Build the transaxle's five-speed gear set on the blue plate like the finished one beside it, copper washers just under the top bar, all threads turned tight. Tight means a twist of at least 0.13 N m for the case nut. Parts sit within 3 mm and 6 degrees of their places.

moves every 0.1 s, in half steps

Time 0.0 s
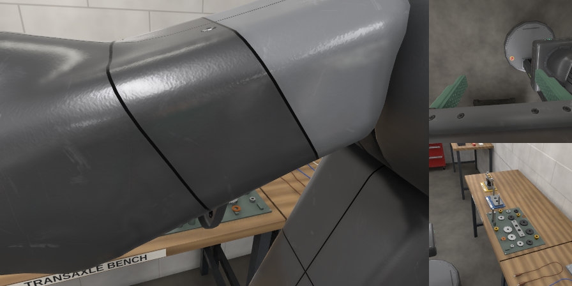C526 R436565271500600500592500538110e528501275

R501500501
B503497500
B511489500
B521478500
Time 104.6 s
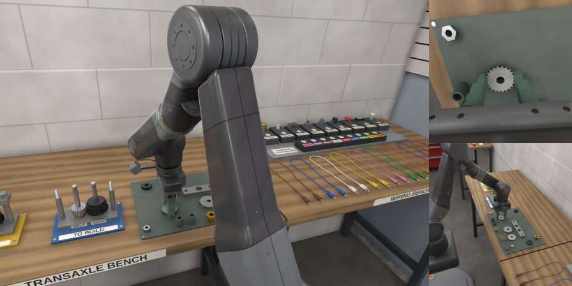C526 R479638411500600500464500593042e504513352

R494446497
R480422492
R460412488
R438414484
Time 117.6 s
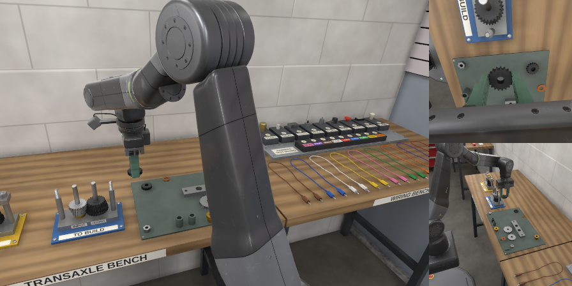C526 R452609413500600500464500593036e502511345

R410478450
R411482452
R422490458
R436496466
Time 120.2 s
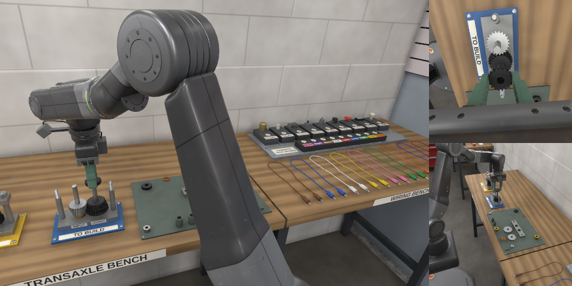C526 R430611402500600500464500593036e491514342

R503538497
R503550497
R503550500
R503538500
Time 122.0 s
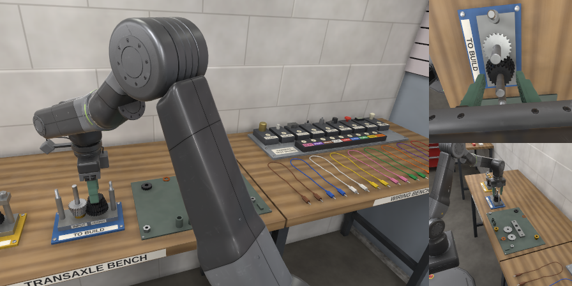C526 R430619402500600500464500593049e488516344

R520464505500498500500
R546480512500492500500
R575492519500488500500
R595500524500486500500
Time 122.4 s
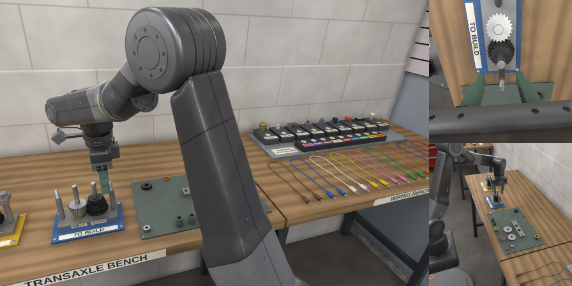C526 R439615404500600500460500592049e494513343

R605506528500484500512
R609508529500484500500
R609510529500484500500
R607510528501484499500
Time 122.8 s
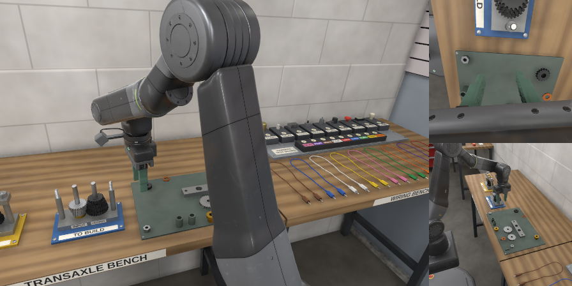C526 R462617411499600500449500586049e505510344

R607512528501484499500
R607514528501482499500
R607516528500482500500
R607516528500484500500
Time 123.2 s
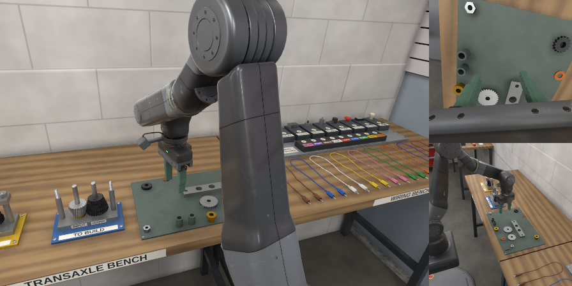C526 R485620417500600500438500579061e513508346

R607518528501484499500
R606520529501484499500
R605522528501484499500
R602524528501484499500
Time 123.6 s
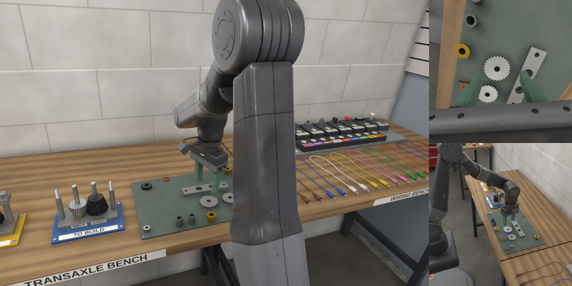C526 R508624423500600500429500571061e520509351

R596528525500484500500
R575528519500488500500
R547524511501492499500
R521514503
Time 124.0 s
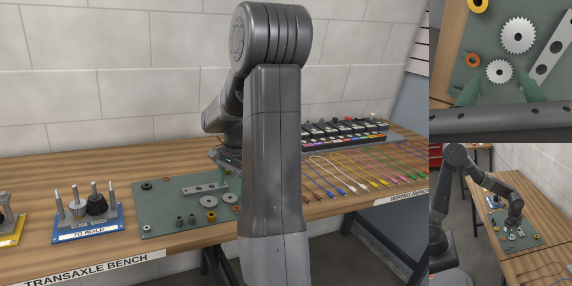C526 R524630428499600500423500564061e524511358

hold
hold
hold
hold
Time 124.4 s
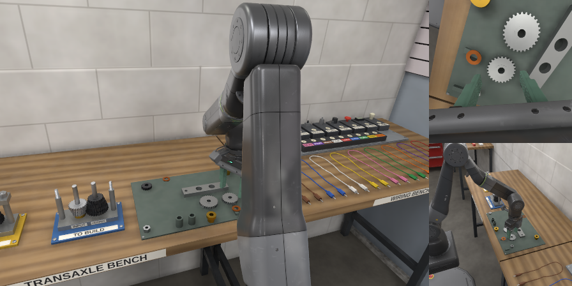C526 R525631428500600500423500564061e525511358

hold
R497500497
hold
hold
hold
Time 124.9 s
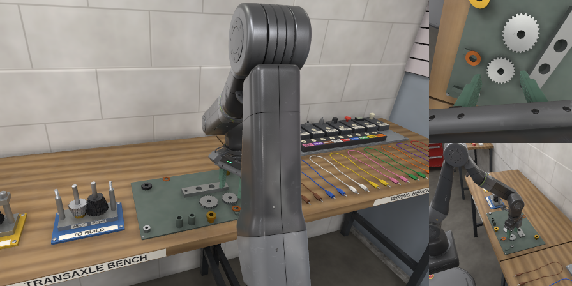C526 R524631428500600500423500564061e524511358

R497514497500494500500
R497528497500488500500
R497534497
R500528497
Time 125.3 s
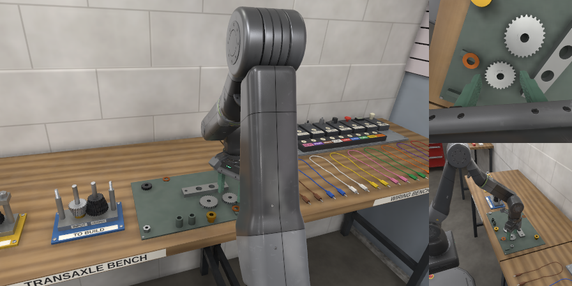C526 R524635428500600500420500560061e523513362

R500516497
hold
hold
R501498499500500500460
R501498499500500500460
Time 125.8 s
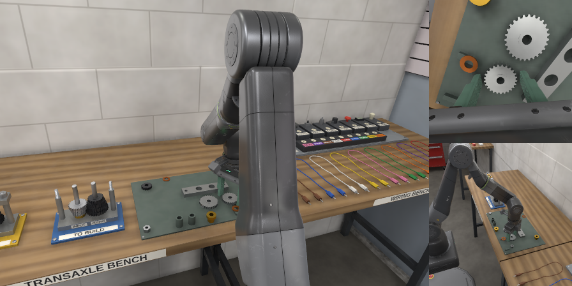C526 R524638428500600500420500560061e523513363

R501498499500500500460
R500498497500500500460
R500498497500500500490
R499498499500500500490
R500498500500500500490
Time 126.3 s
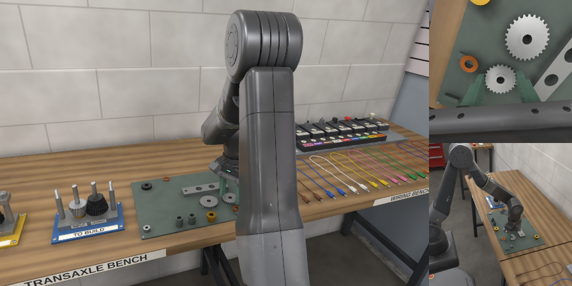C526 R524638428500600500420500559048e523513363

hold
hold
R500498497
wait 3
R497478497
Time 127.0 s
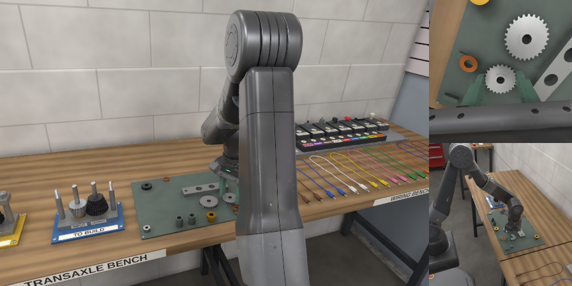C526 R524638428500600500420500560048e523514363

R493458496500502500500
R473444489500506500500
R448442483500510500500
R427446477500512500500
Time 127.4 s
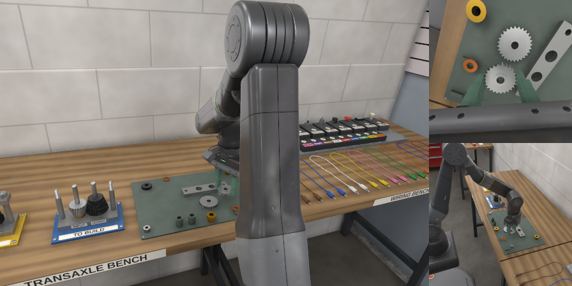C526 R518628426500600500422500563048e522510355

R411450473500514500500
R402456471501516501500
R401460469501516501500
R401464469499514501500
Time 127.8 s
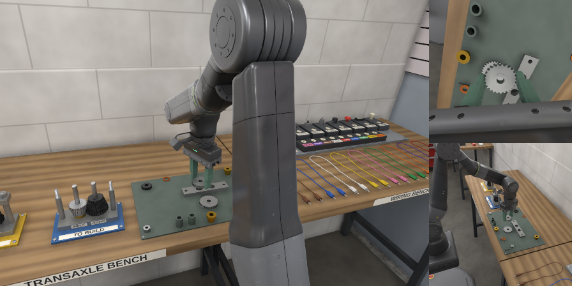C526 R498619420500600501430500571048e518507346

R401468469499514501500
R400472471500516500500
R399472468500516500500
R398474469500516503500
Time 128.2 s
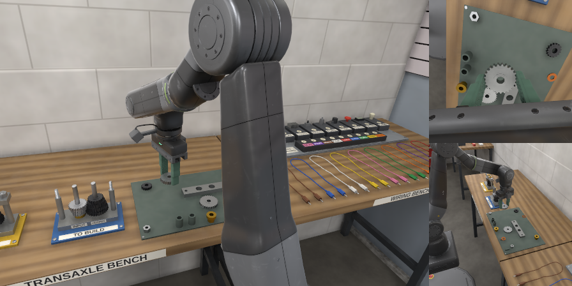C526 R476613414501600500438500579048e512507342

R398476469500516503500
R399478468499516501500
R399480468500516500500
R398482469500516500500
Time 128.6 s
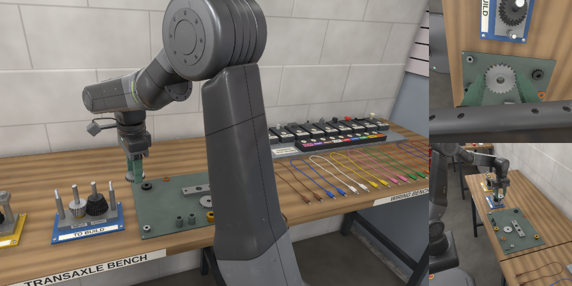C526 R454608407500600500448500586048e504509340

R398482469499516501500
R398486469499516501500
R401488469501514501500
R409494472501514501500
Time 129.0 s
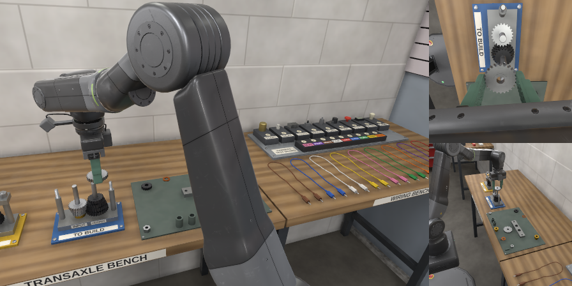C526 R431605401501600500459500591048e493513340

R424502477499512501500
R454512485499508501500
R481516494
R497508497
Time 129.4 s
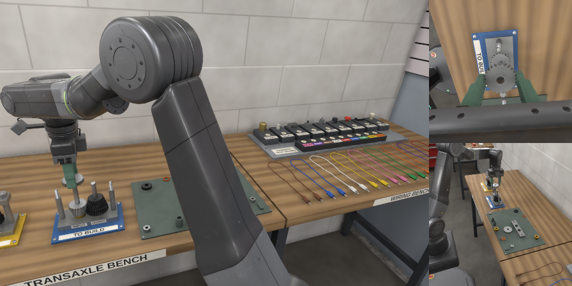C526 R420608397500600500465500594048e486516341

R503502497
hold
hold
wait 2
R506496500
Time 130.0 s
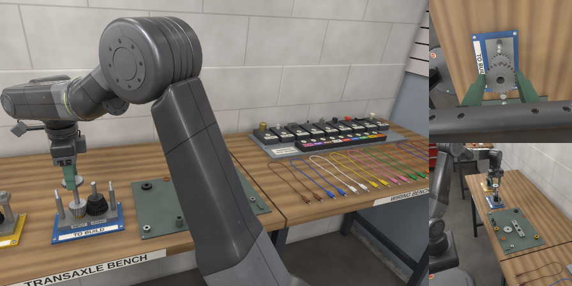C526 R420608397500600500464500593048e486517341

hold
R506496500
hold
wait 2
R503506500
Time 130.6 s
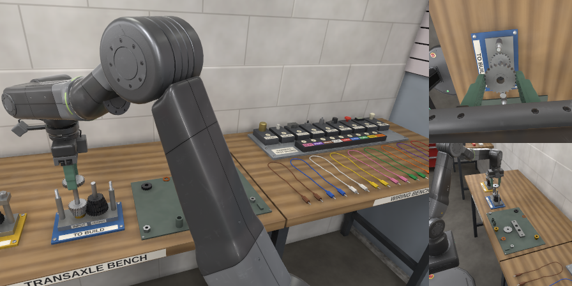C526 R420608397500600500464500593048e486516341

R503514500
R504512498
hold
hold
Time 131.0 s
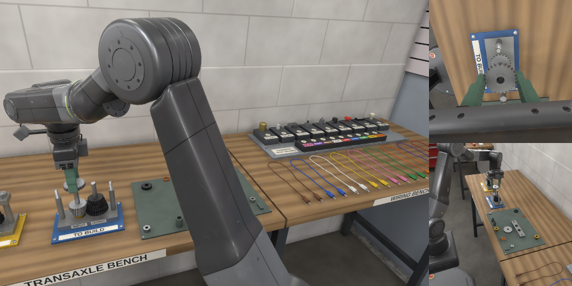C526 R420611397500600500464500593048e485517341

R501496499
R501500499
R501518499
R503536500
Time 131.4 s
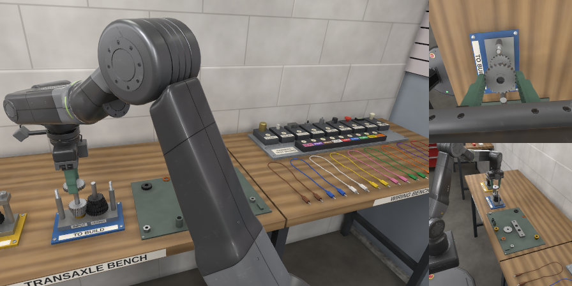C526 R420611397500600500464500593048e485517342

R503548500
R503550500
R501540499
R501522499
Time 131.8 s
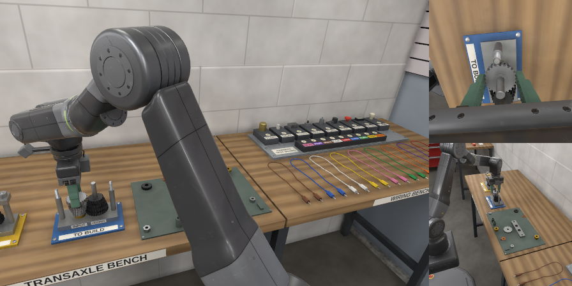C526 R420623398500600500464500593048e481520344

R504508498
hold
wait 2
R501498499500500500513
hold
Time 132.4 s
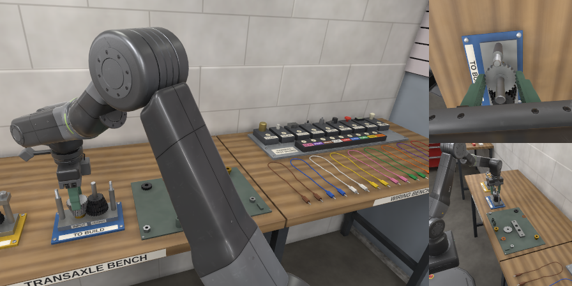C526 R420624397500600500464500593048e481520344

hold
hold
hold
hold
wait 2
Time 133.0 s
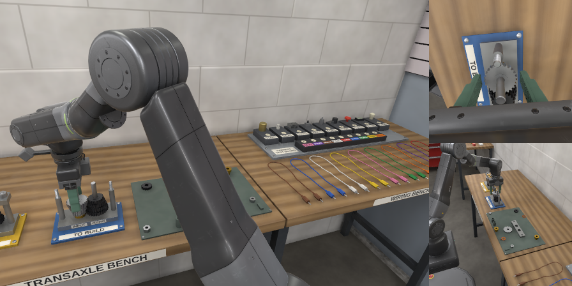C526 R420624397500600500464500593061e481520344

R504476498
R503454500
R506432503
R512424508
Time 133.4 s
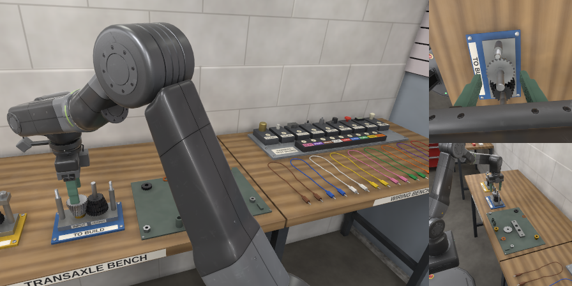C526 R420616398500600500464500593061e484518342

R522432520
R533450532
R546474547
R557492560500500500482
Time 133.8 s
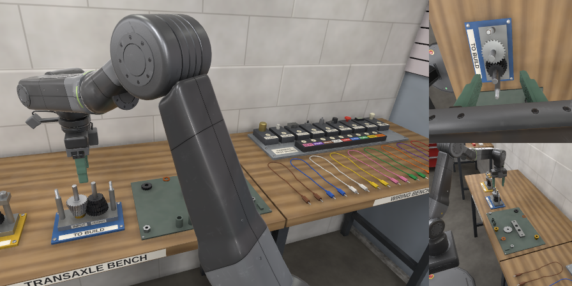C526 R426605404500600500464500593061e489516343

R564510569
R566522571
R567534569
R565540565
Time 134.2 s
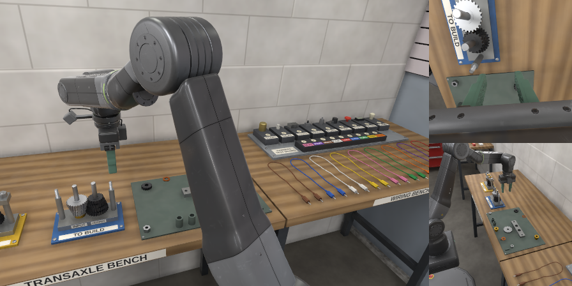C526 R438608418500600500464500593045e492517351

R561548564
R558554561
R555562555
R549562550
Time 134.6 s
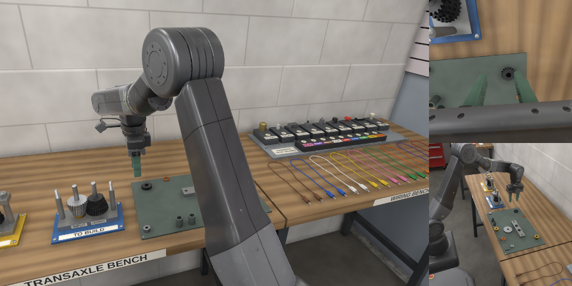C526 R452622433500600500464500593043e493521361

R534556534
R519542518
R507522504
hold
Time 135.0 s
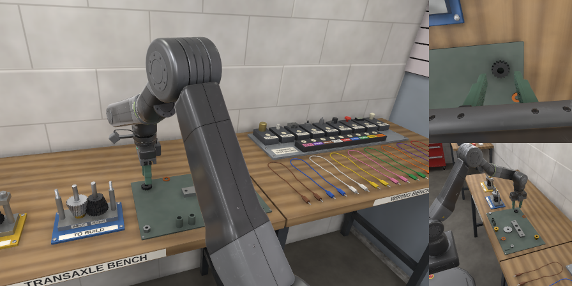C526 R457631438500600500464500593043e493525367

hold
R501498499
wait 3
R499498499
hold
hold
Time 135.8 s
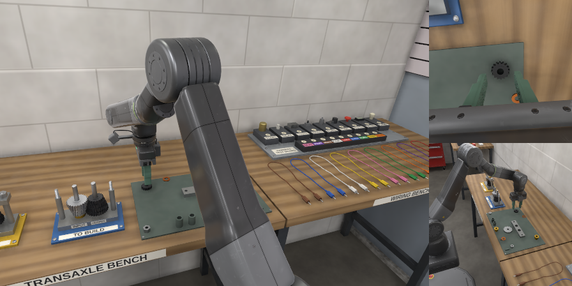C526 R457631438500600500464500593043e492525367

hold
R501516499
R500532497
R500534497
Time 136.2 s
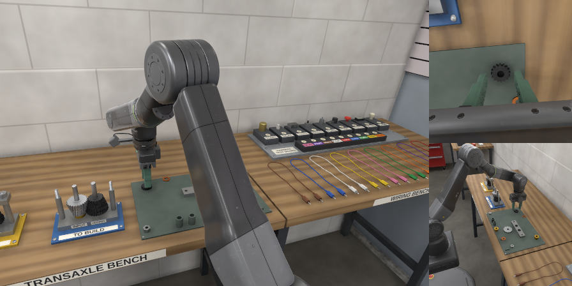C526 R456635438500600500464500593043e491527368

R501524499
R501514499
hold
hold
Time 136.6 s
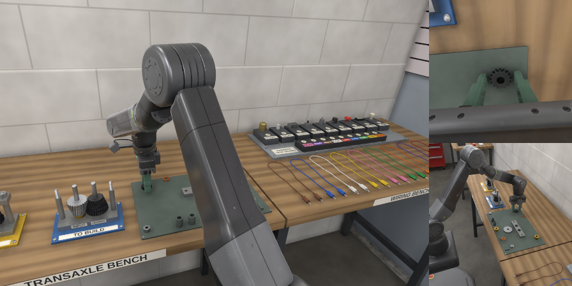C526 R456639438500600500464500593043e490528369

R501496499500500500460
R501498499500500500460
R501498499500500500460
hold
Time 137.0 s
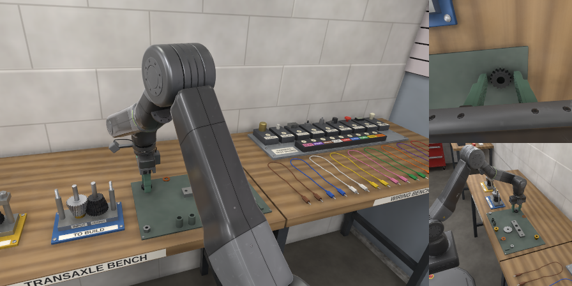C526 R456638438500600500464500593031e490528369

R501498499501500501460
R501498499501500501490
R501498499500500500490
R501498499500500500490
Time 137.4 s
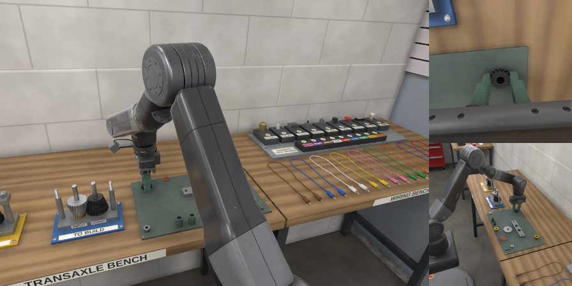C526 R456638438500600500464500593030e490528369

hold
hold
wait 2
R501476499
R498450493
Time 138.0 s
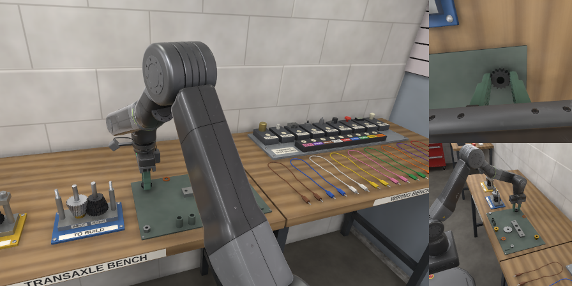C526 R456635438500600500464500593030e491527368

R486428479
R474420463
R465422446
R457428434
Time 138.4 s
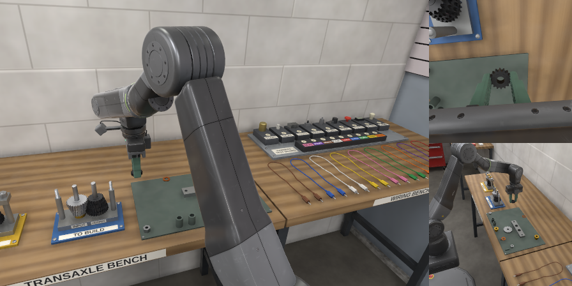C526 R450619429500600501464499593030e493520359

R451436426
R447442422
R445450420
R445460420
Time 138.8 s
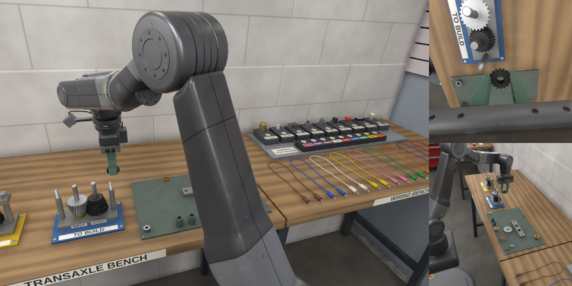C526 R440609414500600501464499593030e494515347

R450474427
R460488440
R477506463
R491518483
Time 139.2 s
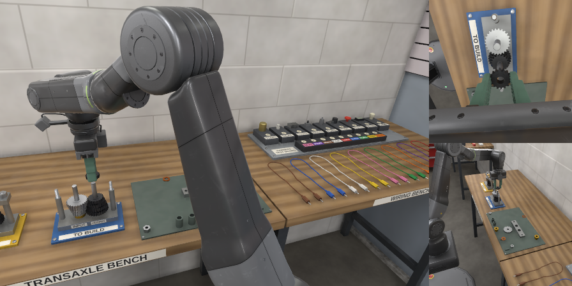C526 R430607402500600501464499593030e492513341

hold
hold
R503498500
hold
R504500498
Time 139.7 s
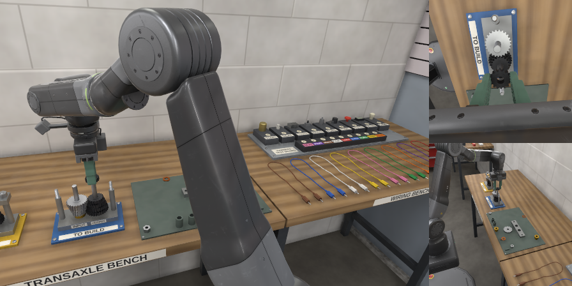C526 R430608402500600500464500593030e492514342

R503506497
R501512499
R501510499
hold
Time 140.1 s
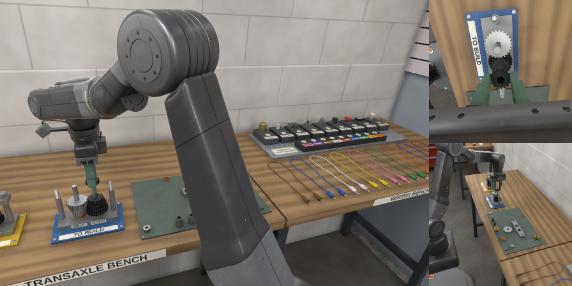C526 R430610402500600500464500593030e491514342

R504498498
hold
hold
hold
R503516500
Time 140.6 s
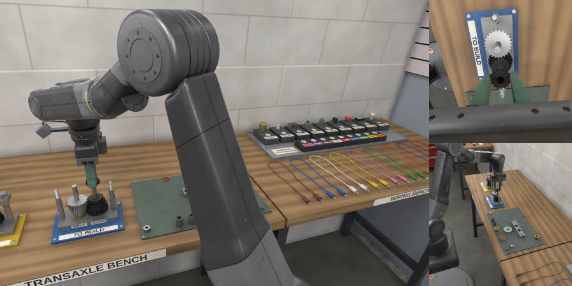C526 R430610402500600500464500593030e491514342

R503532500
R501542499
R501540499
R501530499
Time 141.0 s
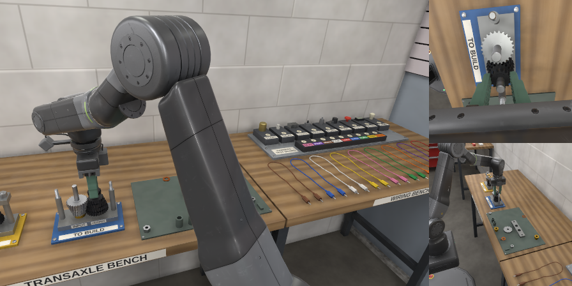C526 R430619402500600500464500593030e488516344

R503516500
R504506498
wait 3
R501498499500500500513
hold
